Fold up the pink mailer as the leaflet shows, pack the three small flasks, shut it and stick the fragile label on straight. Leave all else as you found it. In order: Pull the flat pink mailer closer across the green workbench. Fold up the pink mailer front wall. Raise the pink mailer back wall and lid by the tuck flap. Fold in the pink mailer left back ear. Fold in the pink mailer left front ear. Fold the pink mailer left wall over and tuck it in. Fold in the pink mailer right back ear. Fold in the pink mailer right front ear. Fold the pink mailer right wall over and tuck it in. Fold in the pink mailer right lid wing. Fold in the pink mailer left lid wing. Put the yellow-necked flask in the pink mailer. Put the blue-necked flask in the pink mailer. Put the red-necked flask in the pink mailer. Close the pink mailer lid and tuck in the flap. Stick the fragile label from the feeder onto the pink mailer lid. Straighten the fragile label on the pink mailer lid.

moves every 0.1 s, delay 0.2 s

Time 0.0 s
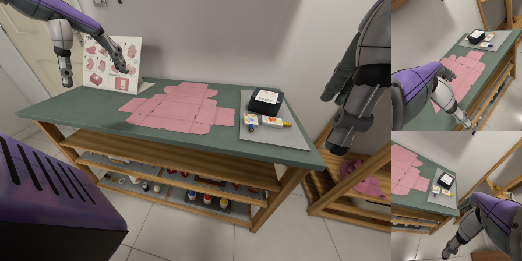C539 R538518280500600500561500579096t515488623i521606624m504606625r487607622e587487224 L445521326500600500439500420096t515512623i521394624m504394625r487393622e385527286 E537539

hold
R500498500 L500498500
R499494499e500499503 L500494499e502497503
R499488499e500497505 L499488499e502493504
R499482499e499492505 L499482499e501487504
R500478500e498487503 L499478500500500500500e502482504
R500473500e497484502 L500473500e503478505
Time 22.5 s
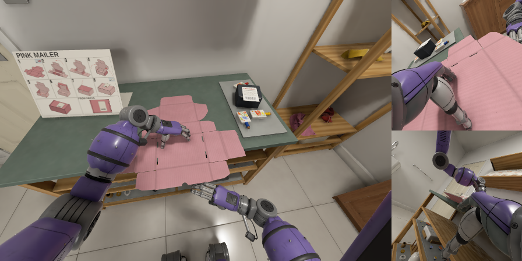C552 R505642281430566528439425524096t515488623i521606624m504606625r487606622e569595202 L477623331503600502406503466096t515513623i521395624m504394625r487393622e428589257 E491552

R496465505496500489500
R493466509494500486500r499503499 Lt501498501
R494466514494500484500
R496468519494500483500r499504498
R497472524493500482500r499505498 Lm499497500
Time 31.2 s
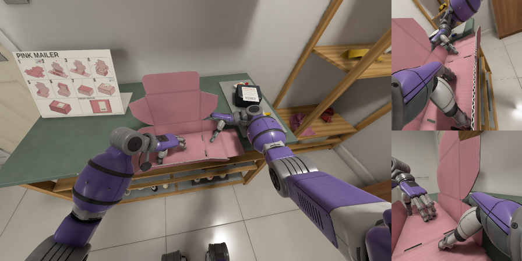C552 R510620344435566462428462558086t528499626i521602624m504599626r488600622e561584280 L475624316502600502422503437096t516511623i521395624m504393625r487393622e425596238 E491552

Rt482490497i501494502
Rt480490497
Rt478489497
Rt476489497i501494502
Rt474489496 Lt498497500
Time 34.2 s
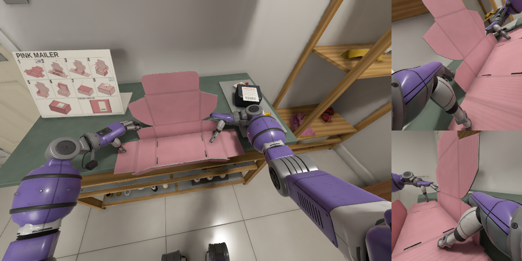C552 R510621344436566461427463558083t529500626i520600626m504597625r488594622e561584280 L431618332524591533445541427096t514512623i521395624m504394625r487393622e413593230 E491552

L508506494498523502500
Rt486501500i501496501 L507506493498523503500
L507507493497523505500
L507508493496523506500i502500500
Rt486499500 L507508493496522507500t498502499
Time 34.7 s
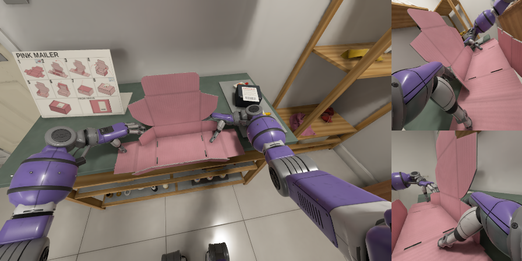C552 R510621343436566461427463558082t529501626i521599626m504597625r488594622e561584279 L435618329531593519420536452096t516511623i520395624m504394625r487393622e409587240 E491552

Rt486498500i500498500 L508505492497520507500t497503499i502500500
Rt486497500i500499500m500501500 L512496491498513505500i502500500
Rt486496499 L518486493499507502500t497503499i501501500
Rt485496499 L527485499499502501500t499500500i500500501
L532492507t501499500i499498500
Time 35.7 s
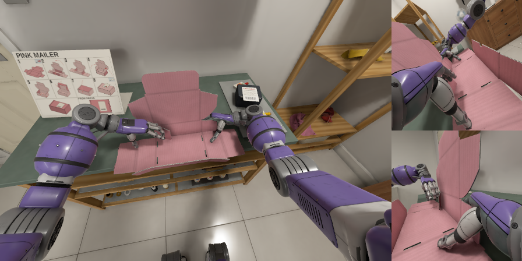C552 R510621343436566461428464559084t530500625i520600625m504597625r488594622e561584279 L453615329524597505406524477096t515512623i521394624m504394625r488394622e414584253 E491552

Rt485495499
L497500499
L486500490
L473501479r499499500
L458501472
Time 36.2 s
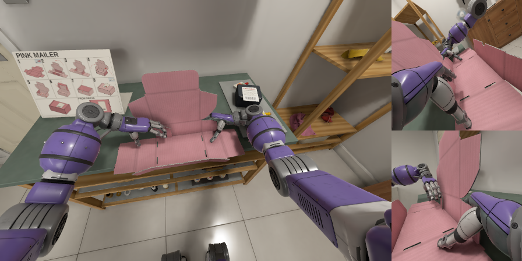C552 R510621343436566461428464559084t530500625i520600625m504597625r488594622e561584279 L451615328524597505406524477096t515512623i521394624m504394625r488392621e413584251 E491552

L451501469500499499500r499500501
L450501465500495499500r500501500
L453503459500491499500r501502500
L459504453501485498500
L469506448501483497500e493502428
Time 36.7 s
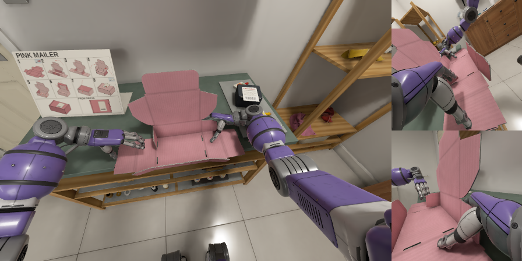C552 R510621343436566461428464559084t530500625i520600625m504597625r488594622e561584279 L428616311524597508408525471096t515512623i521394624m504394625r487393621e400583232 E491552

L486511444501485496500e507505426
L503516443502488495500
L515520445503491495500
L522521449503493495500
L534517464502495495500
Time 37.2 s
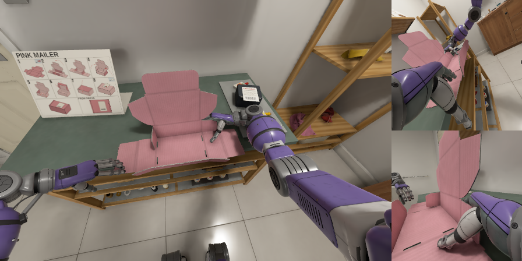C552 R510621343436566461428464559084t530500625i520600625m504597625r488594622e561584279 L422621284528594518420533451096t515512623i521394624m504394625r488393621e404585196 E491552

L542511483501497497500
L543506499500499498500
L534501508
L512495518
L494490525
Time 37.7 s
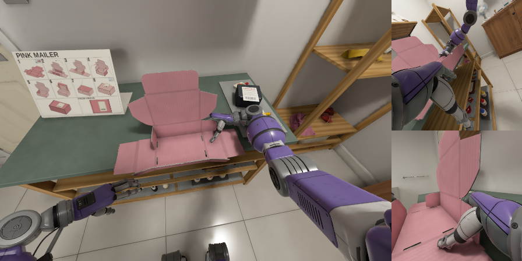C552 R510621343436566461427464558084t530500625i520600625m504597625r488594622e561584279 L441626276531592522424538447096t515512623i521394624m504394625r488393621e417588183 E491552

L485487530499500501500
L487485532498500503500e484504534
L492485534497500505500
L499485535496500506500r499499500
L509486533494500508500
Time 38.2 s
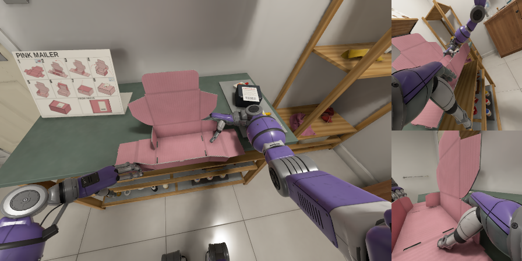C552 R510621343436566461428464559084t530500625i520600625m504597625r488594622e561584279 L437620290528594519423534447096t515512623i521394624m504394625r488394622e410590199 E491552

L518486528494500509500
L528487518495499508500
L534490507495499507500
L535494497496500506500
L529497493496500505500i500497499e510506508
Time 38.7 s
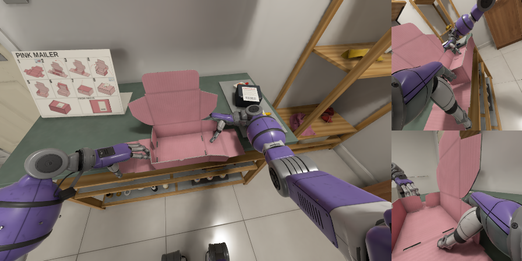C552 R510621343436566461428464559084t530500625i520600625m504597625r488594622e561584279 L447613301514599510419517444096t515512623i521397625m504394625r487393622e407590216 E491552

L517499494498500503500
L507500498i501497499
hold
hold
hold
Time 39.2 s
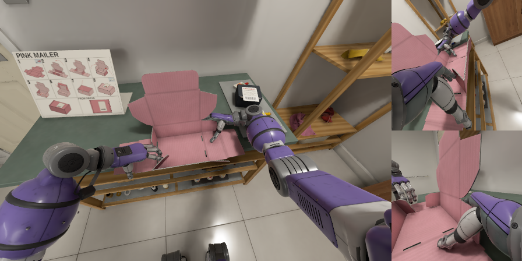C552 R510621343436566461427464558084t530499625i520600625m504597625r488594622e561584279 L454613299509599507419511443096t515512623i521394624m504394625r487393622e409592218 E491552

L497500501
L485497506
L470495510
L455498501501500498500
R499508497 L450503486504499495500i500501500e487490468
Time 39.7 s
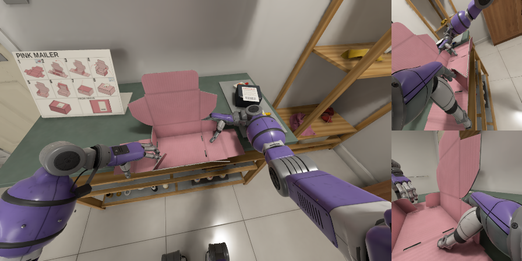C552 R510621343436566461428464558084t530500625i520600625m504597625r488594622e561584279 L448612301509599507418511443096t515512623i521393624m504394625r487393622e406590219 E491552

R501507497503505501500 L460510470510496487500e505498443
R502507498503508501500 L474516461516494480500e528506429
R502508498502507501500 L486523459519492476500
L494530464520491476500
L505543478518493479500
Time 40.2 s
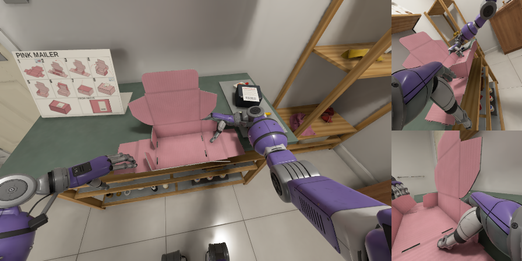C552 R510621344433566466432463563084t530499625i521600625m504597625r488594622e562587276 L432617288533590527430543443096t515512623i521394624m504394625r487393621e413589193 E491552

L516555491516495483500
L522559504513497486500
L523555513510498489500
L516538524506499494500e508513535
L508519529
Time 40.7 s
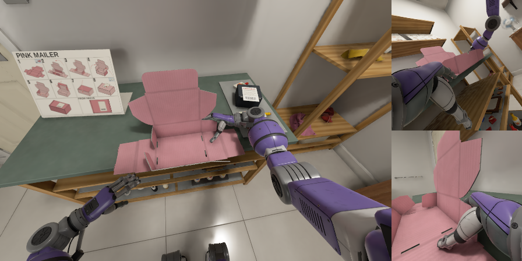C552 R510621344433566466432463564084t530499625i521600625m504597625r488594622e562587276 L439641285554565553453576454096t515512623i521394624m504394625r487393621e434599195 E491552

L502506521
hold
L500500501
hold
hold
